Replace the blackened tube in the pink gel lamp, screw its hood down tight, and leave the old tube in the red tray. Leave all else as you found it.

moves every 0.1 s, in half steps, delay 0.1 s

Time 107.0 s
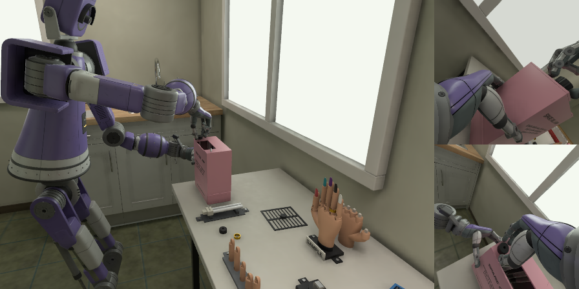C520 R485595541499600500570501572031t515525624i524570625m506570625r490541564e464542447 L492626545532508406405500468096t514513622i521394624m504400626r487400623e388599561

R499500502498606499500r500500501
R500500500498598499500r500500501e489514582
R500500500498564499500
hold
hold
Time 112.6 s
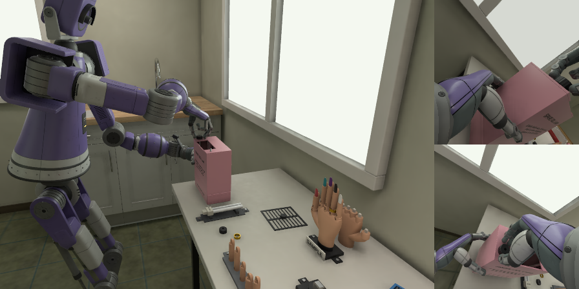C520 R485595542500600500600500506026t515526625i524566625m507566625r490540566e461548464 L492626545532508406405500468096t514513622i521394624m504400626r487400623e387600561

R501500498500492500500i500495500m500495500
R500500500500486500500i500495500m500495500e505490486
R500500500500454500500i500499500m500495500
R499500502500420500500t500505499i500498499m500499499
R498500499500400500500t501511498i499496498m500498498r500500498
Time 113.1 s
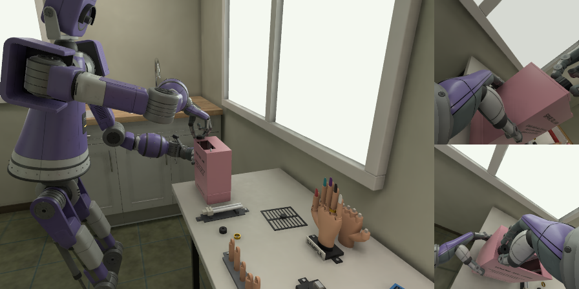C520 R486595542500600500598500522022t515524625i524561626m507560626r490540566e462547460 L492626545532508406405500468096t514513622i521394624m504400626r487400623e387600561

R498500499502396501500t501513497i499494498m500498498r500500497e507478434
R500500500502398501500t500512497i499493498m499496498
R500500500502400501500t500513497i499491497m499494498r500500497e506470470
R500500500502406501500i498490497r500500497
R500498500500412500500
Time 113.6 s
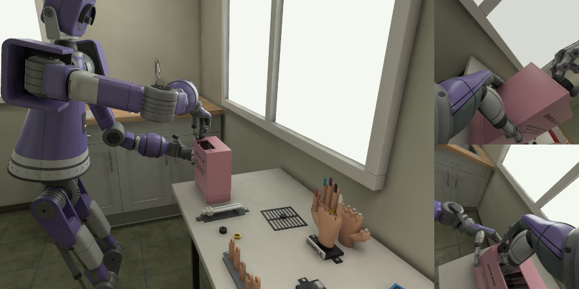C520 R485595542500600500544500590019t515528624i524562626m506560625r490540563e464541446 L492626545532508406405500468096t514513622i521394624m504400626r487400623e387600561

R501500498500412500500r500500497
R503500500499408502500 Lt501477504i499512503r500504501
R501500498499406502500r500501497
R501500498499402502500
R500500497499412502500
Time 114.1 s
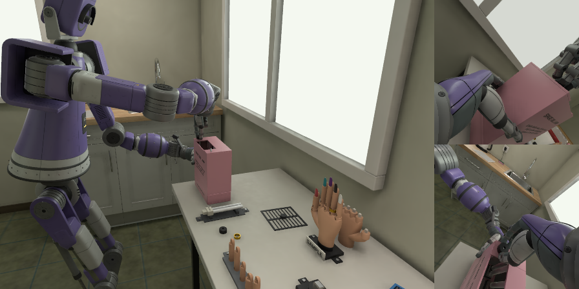C520 R485595542501600500466500594018t516528624i524563626m506559625r490541558e463543455 L492626545532508406405500468096t515513622i520395624m504400626r487400623e387600561

R500500497499448502500t499511497r500501498
hold
hold
hold
R502500497497504500500t499507498i499493498m500497498r500501500
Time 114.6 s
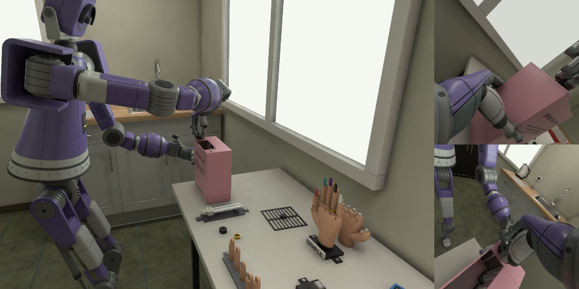C520 R485595542500600501432499573018t516529624i524563626m506560625r490542556e462543468 L492626545532508406405500468096t515513622i520395624m504400626r487400623e387600561

R502500497498514499500t500501500i500499500m500499500r500500501
R502500497498548499500t500499500i500501500m500501500r500499500e511502439
R501500496497582500500t500498500i500501500m500501500r500499500
R501500496499596502500t500498500i499502500m500502500
R498500499502594501500t500497500m500502500e507482427
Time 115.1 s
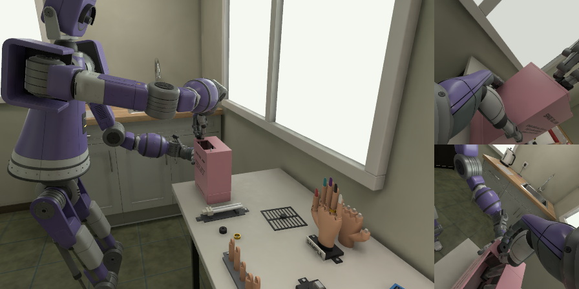C520 R486595542501600500458501591022t515527624i524566626m506562625r490542556e463543457 L492626545532508406405500468096t515513622i520395624m504400626r487400623e388600561

R498502499502592501500t500496500i499505499m500507499r500499503
R496500499502588501500t500498500i500504499m500506500r500499505e500498466
R497500500502584501500i500503499r500499507e492534487 Lt499477504i501511503
R499500502500592500500i501500500r500499506
R502500501500598500500r500500505
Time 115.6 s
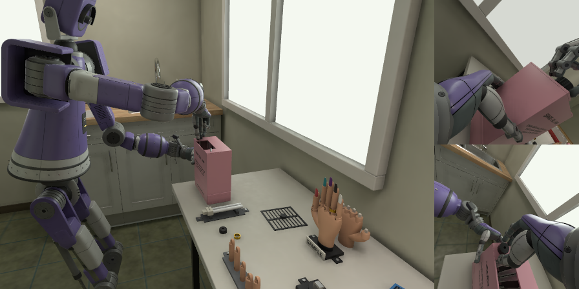C520 R485595541500600500535500594031t515524624i523570625m506568625r490541561e464543445 L492626545532508406405500468096t515513622i521395624m504400626r487400623e387600561

R500500503500600500500i500499500m501501500
R502500501500604500500
R499500502498608499500e493508580
R500500500498598499500
R500500500498560499500
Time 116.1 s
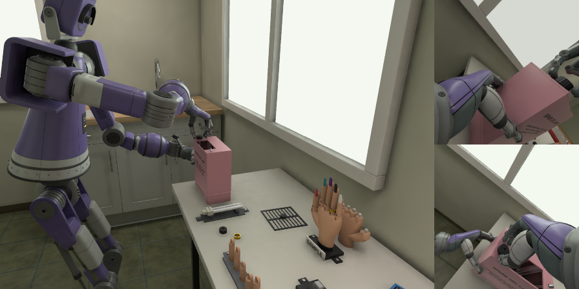C520 R485595542499600501595500531031t515524624i523569625m507569625r490541566e462548457 L492626545532508406405500468096t514513622i521395624m504400626r487400623e387600561

hold
hold
hold
hold
Rt500503500i500497500m500496500
R500500500500498500500t500505500i500495500m500495500
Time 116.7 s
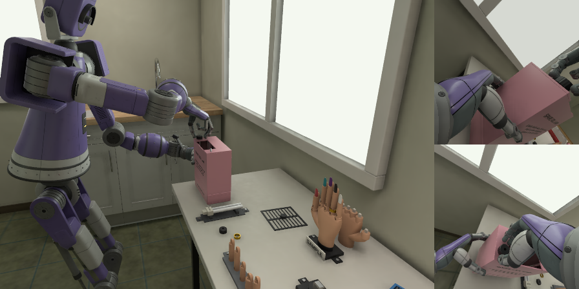C520 R485595542500600500600500505031t515524624i523569625m507570625r490541566e461548464 L492626545532508406405500468096t514513622i521395624m504400626r487400623e387600561

R500500500500496500500m500495500
R500500500500494500500t500499500i500495500m500495500
R501500498500492500500i500495500m500495500
R501500498500486500500i500495500m500495500
R500500500500454500500i500495500m500494500e509488462
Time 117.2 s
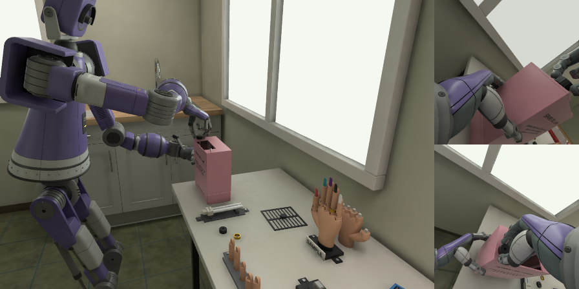C520 R485595542500600500600500509023t515525625i524563625m507562626r490541566e461548463 L492626545532508406405500468096t514513622i521395624m504400626r487400623e387600561

R499502502500418500500t500504499i500498499m500498499
R498500499500400500500t500510498i499497498m499497498r500500499
R498500499500398500500t501515497i499494498m499496497r500500497e507480434
R500500500502400501500t500514496i499492497m499494497
R500500500500400503500t500513497i499490497m500493497r500500497e506470470 Lt501477504i499511503r501503500
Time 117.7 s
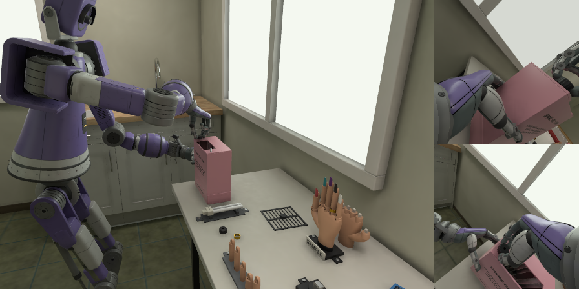C520 R485595542500600499573500569019t516527624i524562625m506559625r490541565e463545449 L492626545532508406405500468096t514513622i521395624m504400626r487400623e387600561

R500500500502406501500r500500497
R501498498500412500500
R501500498500414500500r500500497 Lr500504501
R501500498499408502500
R501500498499404502500t499513497r500501497
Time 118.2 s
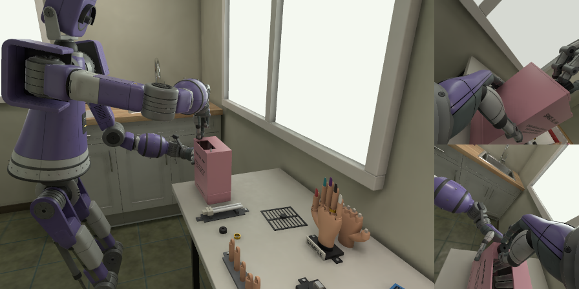C520 R485595542501600500499500600018t516528624i525562625m506559625r490541560e464542448 L492626545532508406405500468096t515513622i521395624m504400626r488399622e387600561

R501500498499400502500
R501500498500414503500
R500500497500448503500t498512497i497489497r499501499
hold
hold
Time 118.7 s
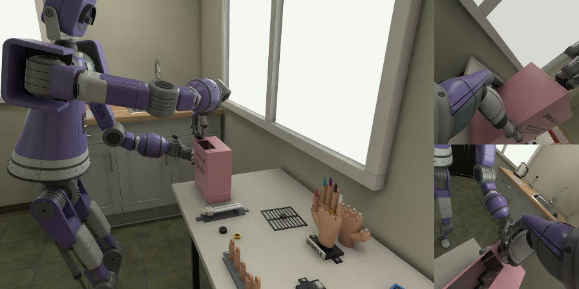C520 R485595542500600501432499574018t516528624i524562626m506560625r490542557e462543467 L492626545532508406405500468096t515513622i521395624m504400626r488400623e387600561

hold
R502500497498504499500t500507498i499493498m500495498
R502500497498514499500t500501500i500499500m500499500
R502500497497548500500t500499500i500501500m500501500e510500444
R502500497497582500500t500499500i500501500m500501500
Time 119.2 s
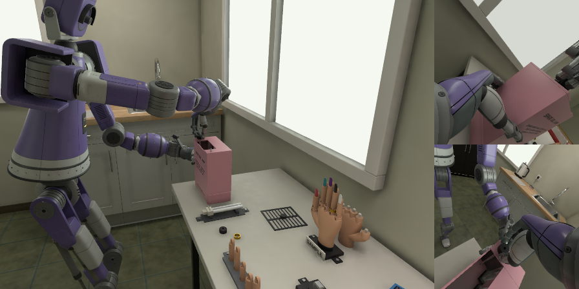C520 R485595542500600501434500575019t515528624i524563626m506561626r489542557e462543466 L492626545532508406405500468096t515513622i521395624m504400626r488400623e387600561

R501502496499596502500t500498500i500502500m500501500
R500502497502594501500t500497500i499502499m500502499
R500500500502592501500t500495500i499506499m500507499r500499503
R497500500502588501500t500498500i499506499m500507499r500499505
R497500500500584500500i500503500m500505500r501498506
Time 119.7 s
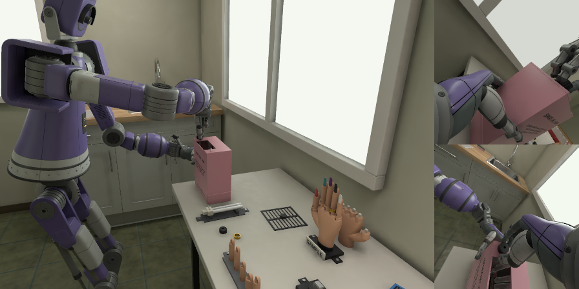C520 R486595542500600500506500600027t515524624i524567626m506565625r489542557e464541447 L492626545532508406405500468096t515513622i520395624m504400626r488400623e387600561

R499500502500590500500t500501500m500501500r501499505
R499500502500594500500i500498500r500499504
R499500502500600500500r500500503
R502498501501604498500
R502498501501606498500
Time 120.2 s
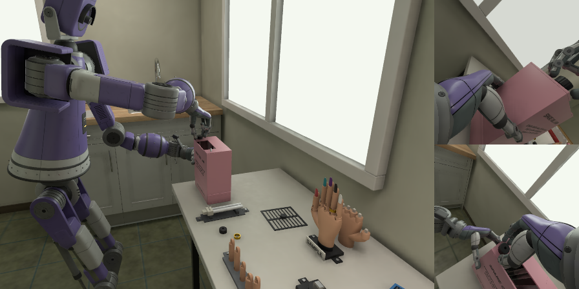C520 R485595541499600499576501565031t515524624i523569626m506570625r490540565e464541450 L492626545532508406405500468096t515513622i520395624m504400626r488400623e387600561

R500500500500598500500
R499500502498562499500e490506556
R498502499497526500500
Lt499477504i500511503
hold
